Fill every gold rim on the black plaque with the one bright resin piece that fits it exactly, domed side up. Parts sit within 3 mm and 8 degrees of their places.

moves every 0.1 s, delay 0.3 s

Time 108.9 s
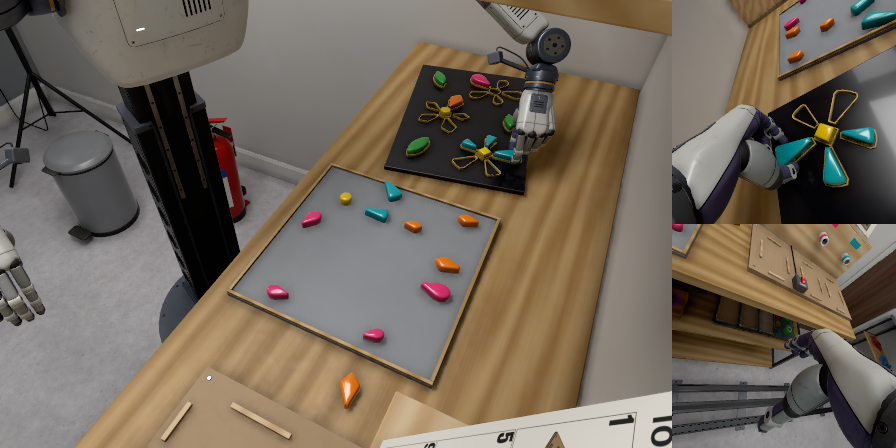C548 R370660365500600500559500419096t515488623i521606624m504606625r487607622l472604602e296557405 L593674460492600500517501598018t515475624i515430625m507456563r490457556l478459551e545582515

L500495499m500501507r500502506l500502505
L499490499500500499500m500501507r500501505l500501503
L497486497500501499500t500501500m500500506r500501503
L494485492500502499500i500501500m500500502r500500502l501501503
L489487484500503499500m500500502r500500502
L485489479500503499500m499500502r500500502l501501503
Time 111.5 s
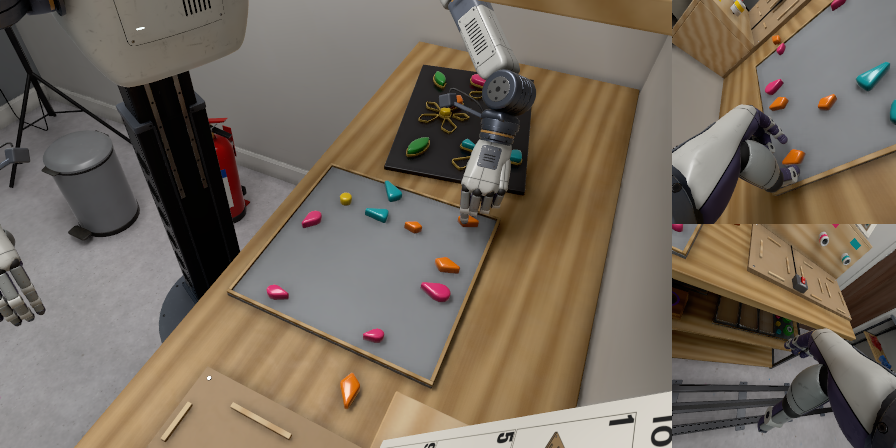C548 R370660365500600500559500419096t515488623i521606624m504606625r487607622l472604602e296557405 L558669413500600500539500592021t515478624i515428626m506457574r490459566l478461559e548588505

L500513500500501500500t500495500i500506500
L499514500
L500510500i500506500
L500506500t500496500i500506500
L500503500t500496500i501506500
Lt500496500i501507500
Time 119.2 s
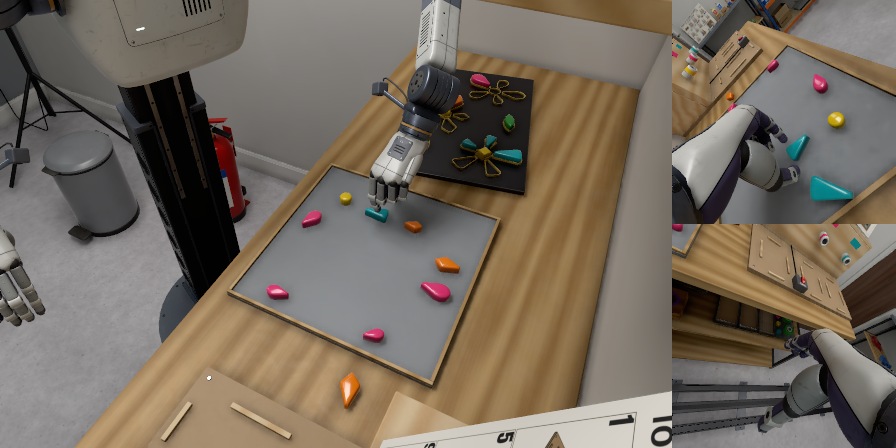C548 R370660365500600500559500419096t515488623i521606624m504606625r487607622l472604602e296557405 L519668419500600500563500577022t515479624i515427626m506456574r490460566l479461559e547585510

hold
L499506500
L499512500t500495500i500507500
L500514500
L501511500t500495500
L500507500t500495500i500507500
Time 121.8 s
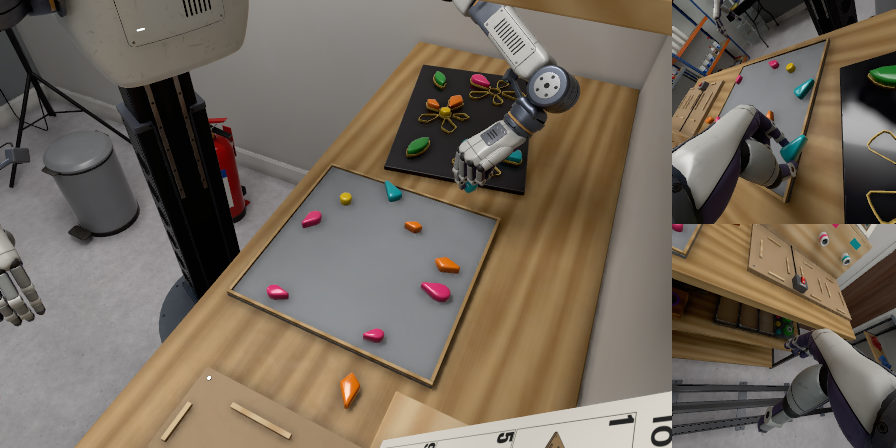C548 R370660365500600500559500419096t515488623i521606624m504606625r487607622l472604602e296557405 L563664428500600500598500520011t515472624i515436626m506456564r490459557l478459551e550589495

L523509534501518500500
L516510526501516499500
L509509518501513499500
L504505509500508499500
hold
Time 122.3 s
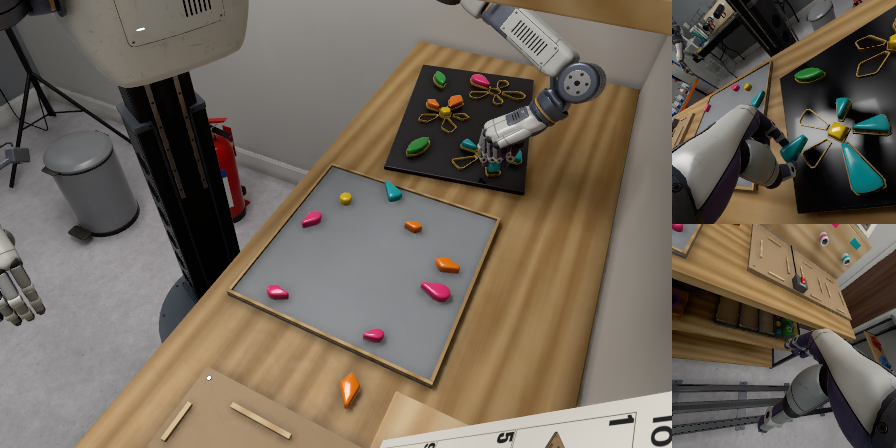C548 R370660365500600500559500419096t515488623i521606624m504606625r487607622l472604602e296557405 L577666445499600500599501489012t515472624i515436626m506455562r490457556l478458551e551589492

hold
hold
L500505500503498499500
L499509500504496498500
L499510500
L500507500
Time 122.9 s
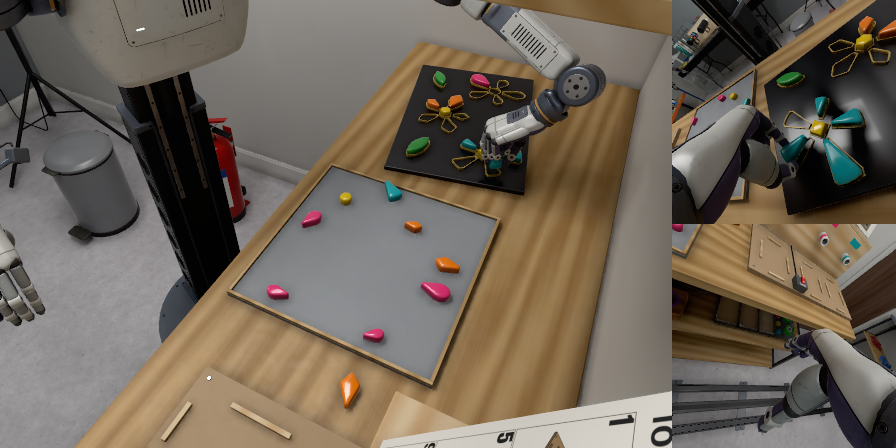C548 R370660365500600500559500419096t515488623i521606624m504606625r487607622l472604602e296557405 L579668448500600500598500479012t515472624i515436626m506455562r490457556l478458551e551589491

L500506500
L500505500
L500504499
L500503499t501493498i501507498
Lt500498499i500502499
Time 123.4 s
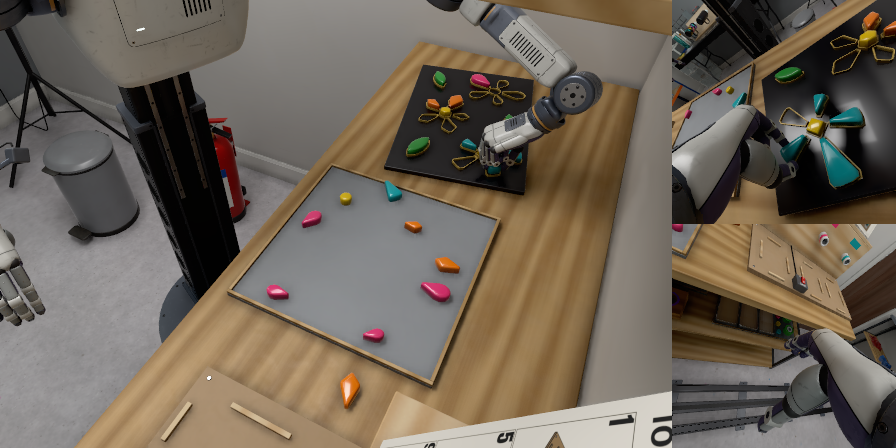C548 R370660365500600500559500419096t515488623i521606624m504606625r487607622l472604602e296557405 L579672448502600503599499483012t515472624i515436626m506455562r490457556l478458551e550591489

Lt500501500i500499500
Lt500503500i500497500
Lt500505500i500495500
Lt500506500i500492500m500501505r500502503l500502504
Lt500502500m500501506r500501503l500501503
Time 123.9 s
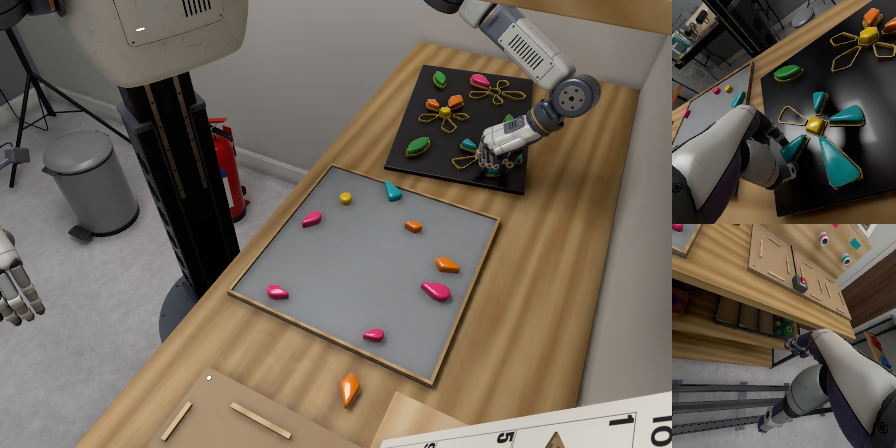C548 R370660365500600500559500419096t515488623i521606624m504606625r487607622l472604602e296557405 L579673448502600503599499483014t515474624i515435626m506455562r490457556l478458551e550592489

Li500498500r500502506l501502506
L500499500m500500506r500501503
L500495500m500500505r500500502l500500503e502494501
L500490499500499500500m500500502r500500502l500500502
L498485497499494500500m500500502l501501502
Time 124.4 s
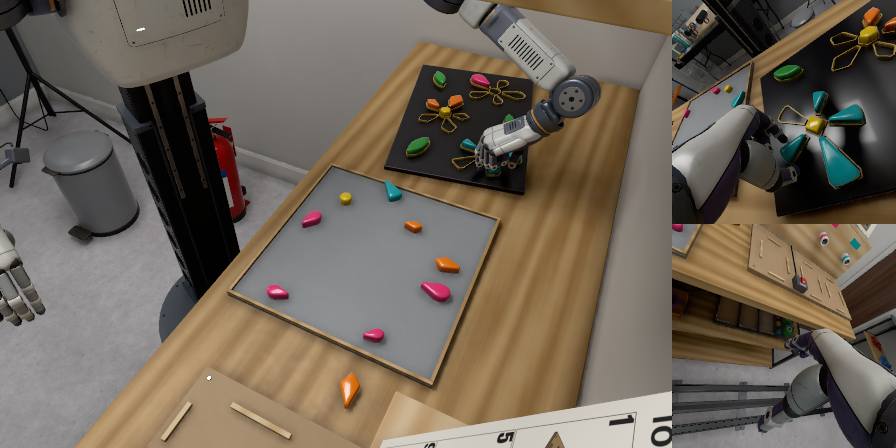C548 R370660365500600500559500419096t515488623i521606624m504606625r487607622l472604602e296557405 L579673448502600503599499483021t515478624i515428626m506456568r490459561l478460555e550592489

L493483495499489501500i500502500m500501503r500501504l501501502
L488485490499485501500t500495499i500506499m500501502r500501502
L483490485499483500500t500499500i500501500m500500502r500501502l500500501
L479494481499482500500t500499500r500500501
L476496479499481501500i500498500
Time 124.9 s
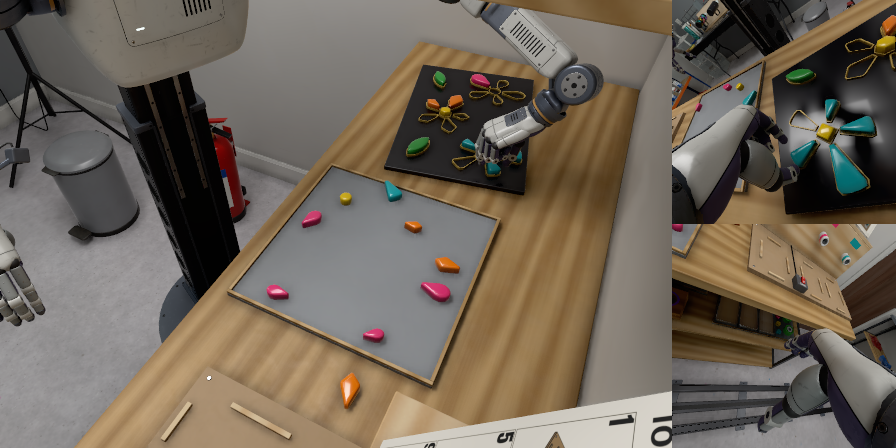C548 R370660365500600500559500419096t515488623i521606624m504606625r487607622l472604602e296557405 L577667447501600503600499493020t515477624i515429626m507457573r490459565l479461559e551588492

L476498479499481501500
L476500480499481500500
L476500480499481500500
L476500479499481500500
L477500479499481500500
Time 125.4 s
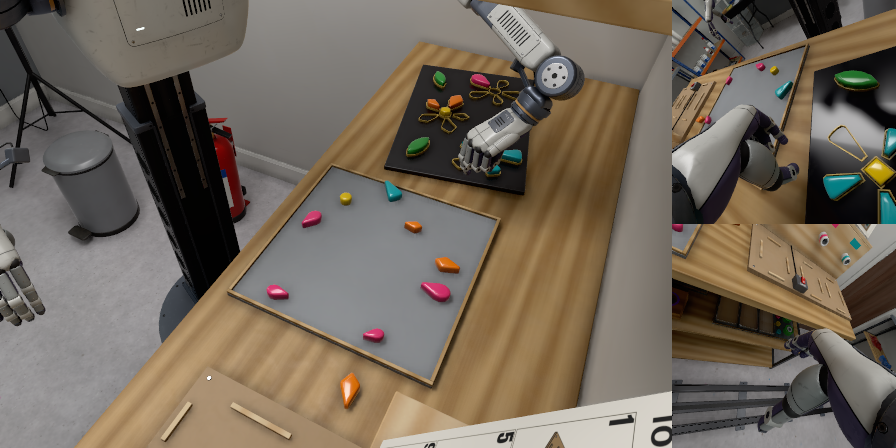C548 R370660365500600500559500419096t515488623i521606624m504606625r487607622l472604602e296557405 L566665437500600502597499526018t515476624i515430625m507456574r490460566l479461560e550587499

L476500479499482500500e499494508
L476500479499482500500
L477499479499481500500
L476500480499481500500
L476500480499482500500
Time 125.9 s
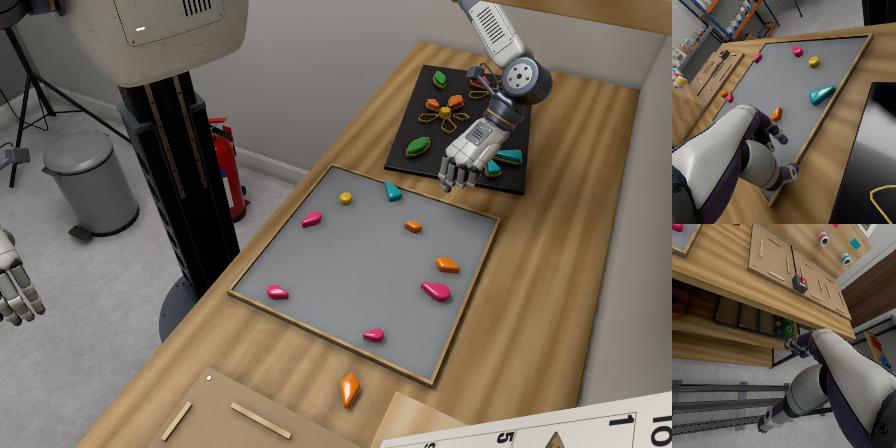C548 R370660365500600500559500419096t515488623i521606624m504606625r487607622l472604602e296557405 L553665426500600501583499556018t515476624i515430625m507456575r490460566l479461560e549585505

L476502479499482500500
L477504479500481500500
L478506481500481500500
L480508483499482500500
L484508487499484500500
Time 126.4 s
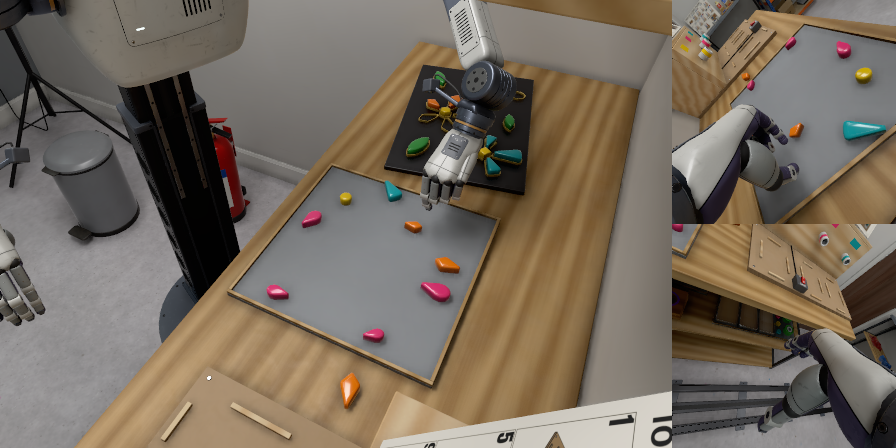C548 R370660365500600500559500419096t515488623i521606624m504606625r487607622l472604602e296557405 L541665416500600500560500580018t515476624i515430625m507456575r490460566l479461560e548584507

L490506491499487500500
L495503496
hold
L500501500
hold
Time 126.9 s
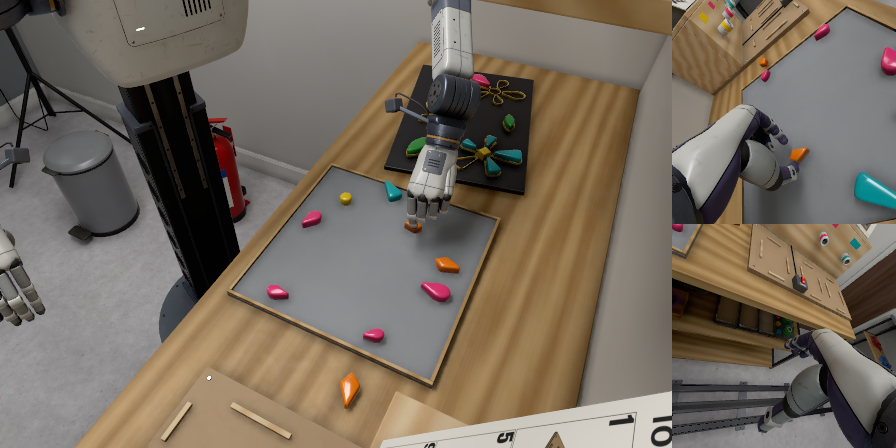C548 R370660365500600500559500419096t515488623i521606624m504606625r487607622l472604602e296557405 L533669409500600500536500593018t515476624i515430625m507456575r490460566l479461560e548587505

hold
L500507500
L500513501t500495500i500504500
L500514501
L500510500i500504500
L500507500t500496500i500504500
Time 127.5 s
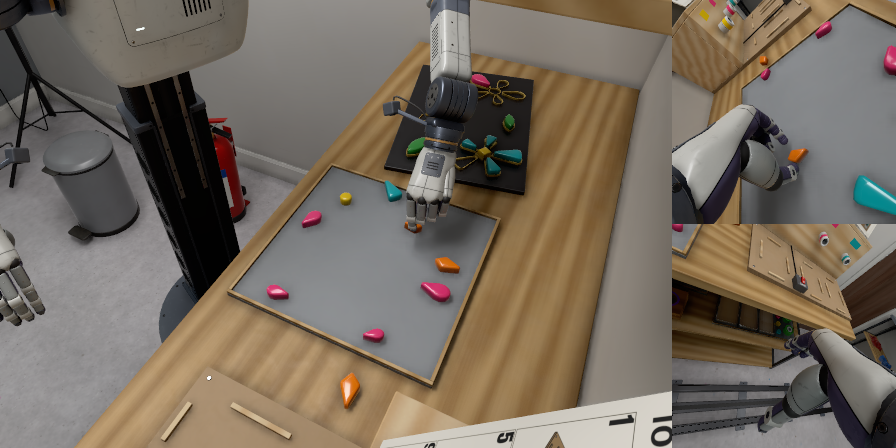C548 R370660365500600500559500419096t515488623i521606624m504606625r487607622l472604602e296557405 L533671409500600500536500593018t515476624i515430625m507456575r490460566l479461560e548588505

L500504500t500496500i500504500
Li500504500
L500499500t500496500i500505500
L500494500t500498499i500503499
L501487501t501494498i501507498m500500497r500500498l500500498
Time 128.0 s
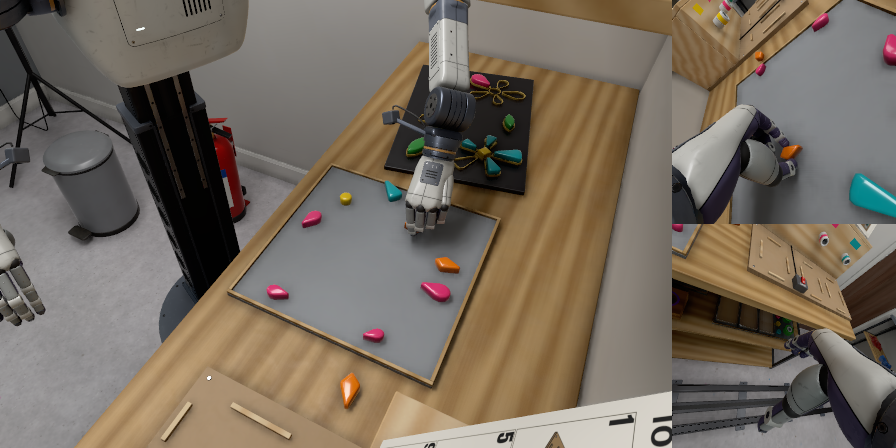C548 R370660365500600500559500419096t515488623i521606624m504606625r487607622l472604602e296557405 L533675409500600500536500593008t515469624i515436625m507456575r490460566l479461560e547590504

L503481506t500492497i501508497r500500497l501500497
L506478514t500491498m500500497
L511481527m500500497r500500497l501499497
L516486540t501492498m500500497r500500497
L520493549501499500500m500500497l501500498
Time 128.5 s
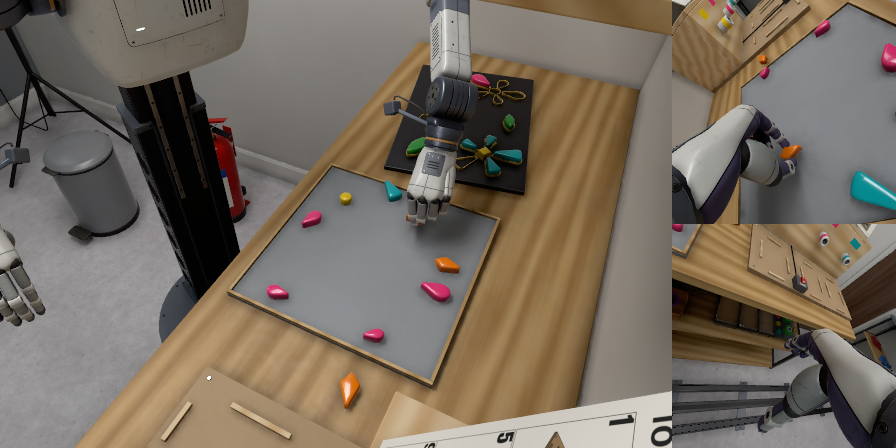C548 R370660365500600500559500419096t515488623i521606624m504606625r487607622l472604602e296557405 L534669410500600500536500593006t515468624i515438625m507456572r490460564l479461558e547588506

L522496553m500500497r500500497l500500498
L523499554500499501500
L523500554i501508498m500500497r500499497l500500498
L522500553500499500500
L522500553m500500497r500499498l500499498
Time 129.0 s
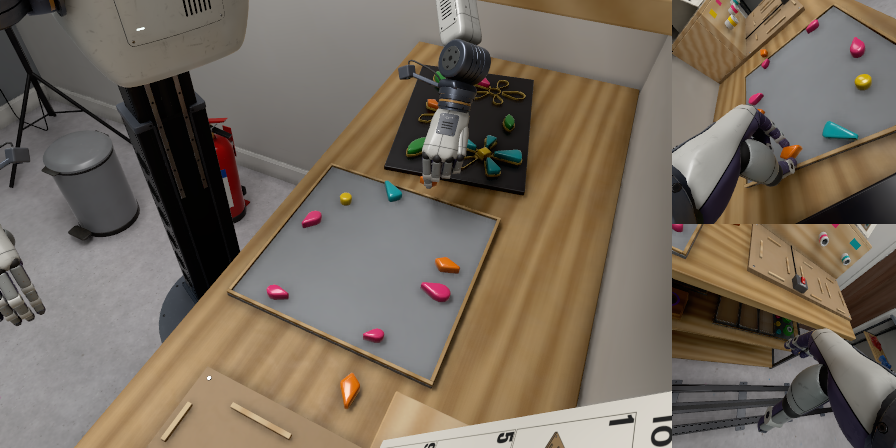C548 R370660365500600500559500419096t515488623i521606624m504606625r487607622l472604602e296557405 L543664433500600500535500594006t515468624i515438625m507456568r490460560l479460554e545572519

L523500555
L523500554500499500500m500499497r499499499
L523500554
L521501553r499499499l500499499
L522502554e492497509
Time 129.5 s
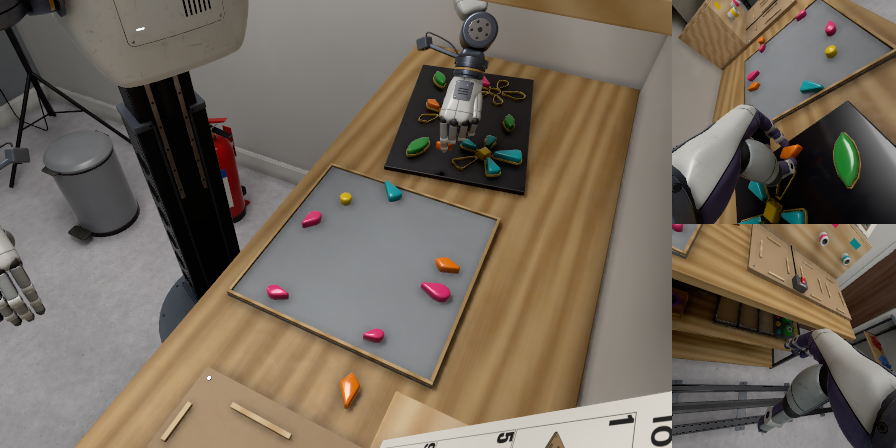C548 R370660365500600500559500419096t515488623i521606624m504606625r487607622l472604602e296557405 L555664460500600500533500594006t515468624i515438625m507456564r490459557l478459552e540556528

L522504553e490505512
L520506549501499500500e491512512
L518509544e494515509
L513510532e497516506
L508508520e500512502
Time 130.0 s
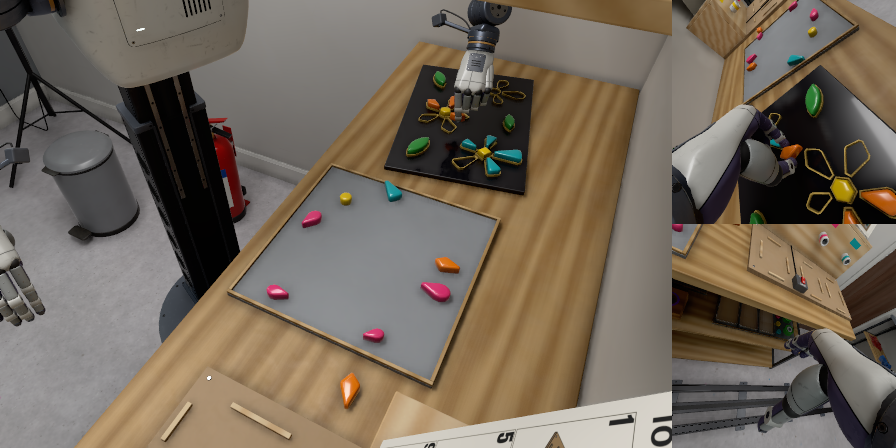C548 R370660365500600500559500419096t515488623i521606624m504606625r487607622l472604602e296557405 L567665487500600499532500595007t515468624i515438625m507455562r490458556l478458551e536552533

L504505510e500506501
hold
hold
hold
L500505500499501501500
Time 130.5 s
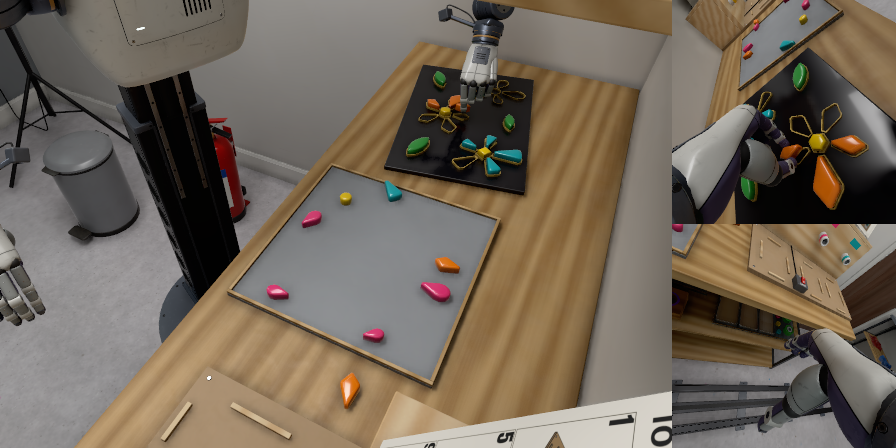C548 R370660365500600500559500419096t515488623i521606624m504606625r487607622l472604602e296557405 L572668500500600500532500595007t515468624i515438625m507455562r490458556l478458551e534558535

L500509500499502502500
L500510500
L500508500
L500506500
L500505500
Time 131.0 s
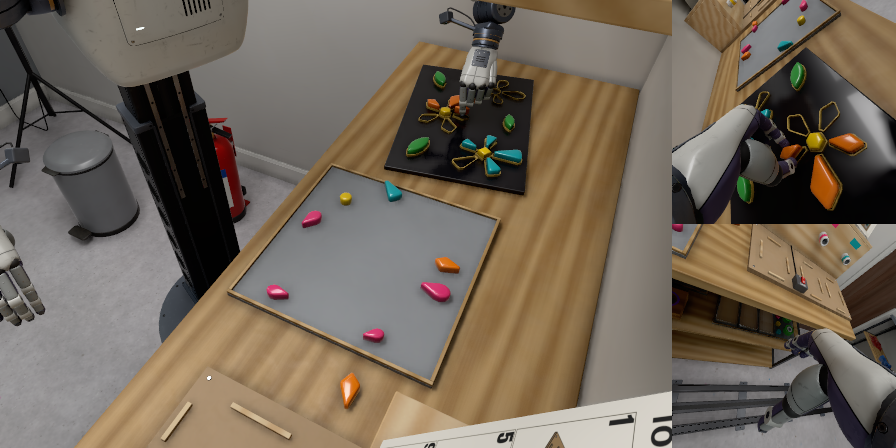C548 R370660365500600500559500419096t515488623i521606624m504606625r487607622l472604602e296557405 L572671499499600499533501594007t515468624i515438625m507455562r490458556l478458551e535560534

L501504500
L502503499t500494498i501506498r500499500
Lt500498500i500502500
Lt500501500i500499500r500501500
Lt500503500i500496500r500501500
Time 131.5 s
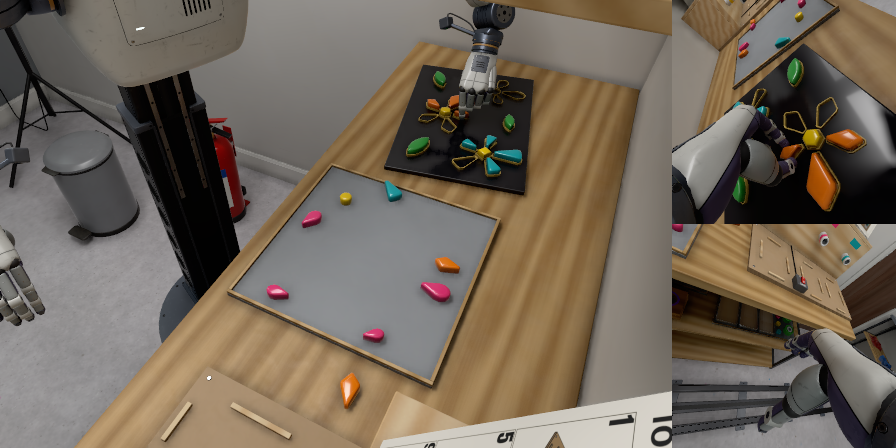C548 R370660365500600500559500419096t515488623i521606624m504606625r487607622l472604602e296557405 L572673499498600499533501594007t515468624i515438625m507455562r490458556l478458551e536563533

Lt500504500i500496500
L500501500
Lm500501503r500501502l500501501
Lt500502500i500499500m500501506r500501506l501503503
L500499500l501502505
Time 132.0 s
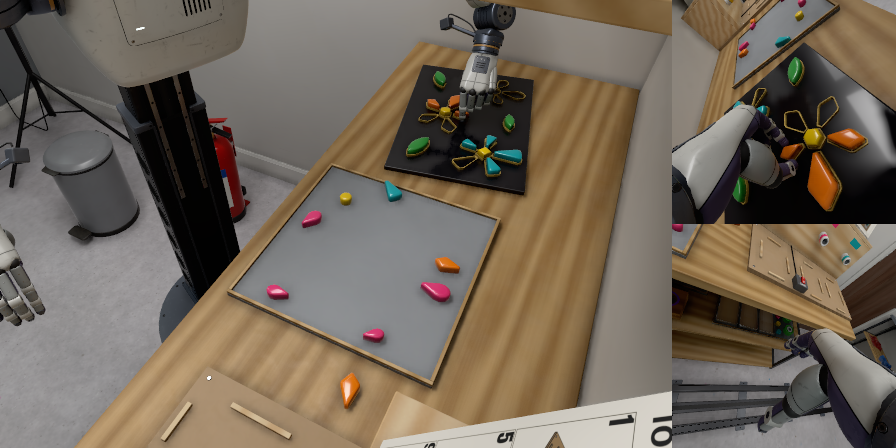C548 R370660365500600500559500419096t515488623i521606624m504606625r487607622l472604602e296557405 L573674499499600500533501594012t515471624i515434625m507455562r490458556l478458551e536563533

L500495500m499499505
L499490499m499499504r500500502l500500502e489500511
L498485494500501500500r500500502l500499503
L496482486t500506500i500495500m500500502r500500502
L494484472500502500500m500500502r500500502
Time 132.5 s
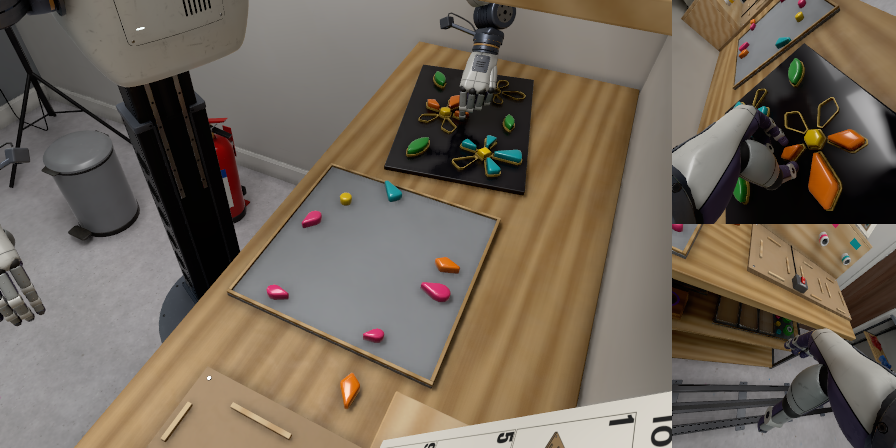C548 R370660365500600500559500419096t515488623i521606624m504606625r487607622l472604602e296557405 L573672499499600500534501594015t515474624i515432625m506456569r490459562l479461556e535563534

L491489460r500500502l500500502
L489494451500502500500
L487497447500502499500m500501501
L487498445500502499500r500500501l501501501
L487499446500502500500m500501501
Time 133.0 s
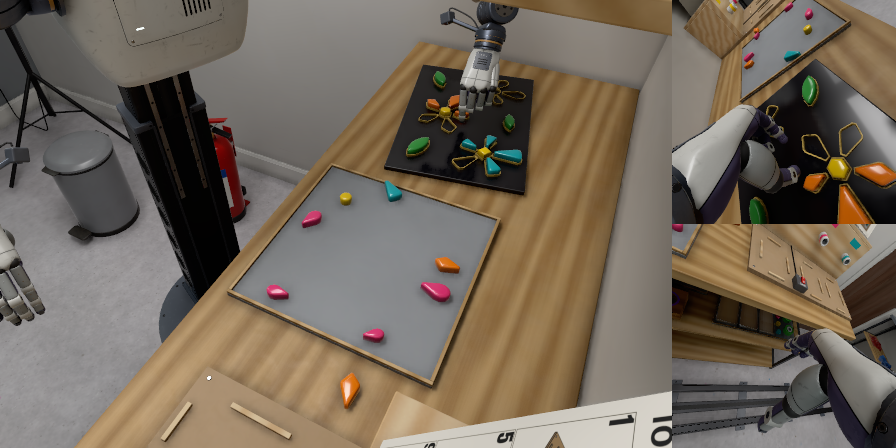C548 R370660365500600500559500419096t515488623i521606624m504606625r487607622l472604602e296557405 L569665487499600500536501593023t515479624i515428625m506455572r490459565l478460559e532562538

L487500446500502500500m500500501
L487500446500502500500m500500501
L487500446499502500500
L487500446499502500500
L487500445500502499500
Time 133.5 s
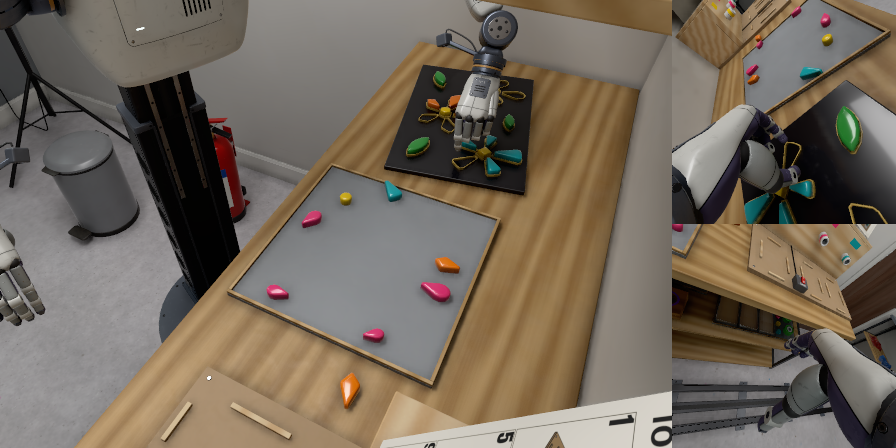C548 R370660365500600500559500419096t515488623i521606624m504606625r487607622l472604602e296557405 L562665459500600501539500592023t515480624i515427625m506456574r490460566l479461560e539563530

L486499445500502499500
L487499445499502500500e519502462
L487499446499502500500
L488500446500502500500
L487501446500502500500
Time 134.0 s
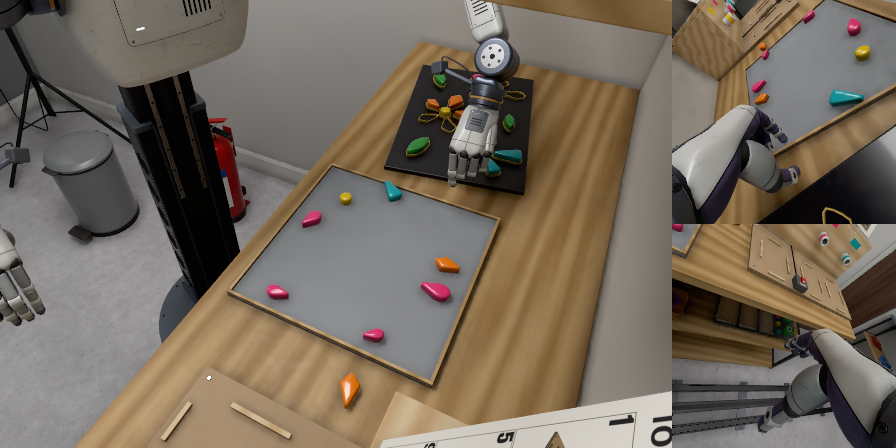C548 R370660365500600500559500419096t515488623i521606624m504606625r487607622l472604602e296557405 L555665431500600500543500590023t515480624i515427625m506456574r490460566l479461560e548566514

L487502446500502500500
L487503447500502499500e508503450
L487506450499502499500e505503450
L489508456499502500500e501508457
L492508468e499510469
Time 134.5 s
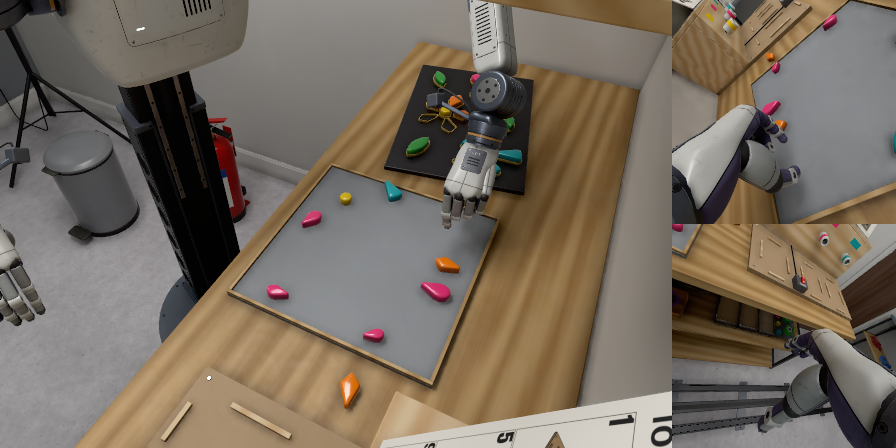C548 R370660365500600500559500419096t515488623i521606624m504606625r487607622l472604602e296557405 L548665403500600501546500589023t515480624i515427625m506456574r490460566l479461560e556568490

L495507480500501500500e499507478
L498504490e499505490
Le499502497
hold
hold
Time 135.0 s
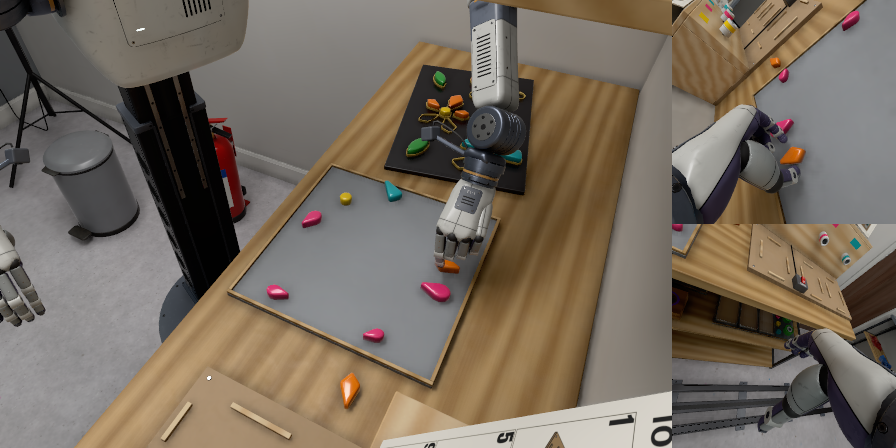C548 R370660365500600500559500419096t515488623i521606624m504606625r487607622l472604602e296557405 L543669386500600501548500587023t515480624i515427625m506456574r490460566l479461560e556571471

hold
L500507500500501500500
L499513500t500495500i500505500
L499514501500501500500
L499510500i500505500
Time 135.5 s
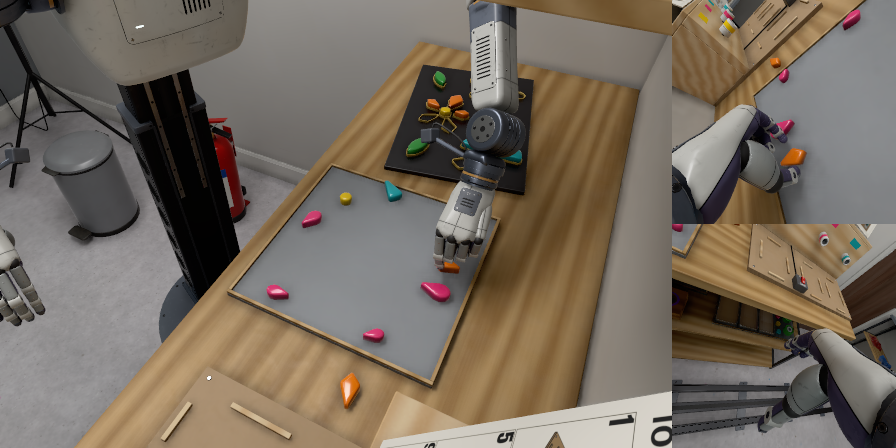C548 R370660365500600500559500419096t515488623i521606624m504606625r487607622l472604602e296557405 L543669385500600500548500587023t515480624i515427625m506456574r490460566l479461560e556572470

L500506500t500496500i500505500
L500503500t500497500i500505500
L500502500t500497500i500505500
L500500500t500501500i500501500
L500494500t500496499i500505498m500500499r500500499l500500499
